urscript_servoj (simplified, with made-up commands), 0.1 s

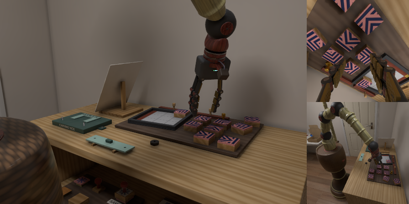R joints 11 26 37 74 30 39 -89, 713 -38 99, 20 28 -94, -82 57 -1, 60. Torso joints 281. Base. Camera 14 -480 319, 70 68 -24, 69 -72 -1
servoj([0.1839, 0.4488, 0.6388, 1.2848, 0.5198, 0.6793, -1.5488])
rq_move(139)
set_torso([0.281])
set_base([0.000, 0.000, 0.0000])

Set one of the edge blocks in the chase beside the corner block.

servoj([0.2153, 0.3968, 0.6585, 1.3486, 0.5184, 0.6099, -1.4390])
set_base([0.000, 0.000, 0.0001])
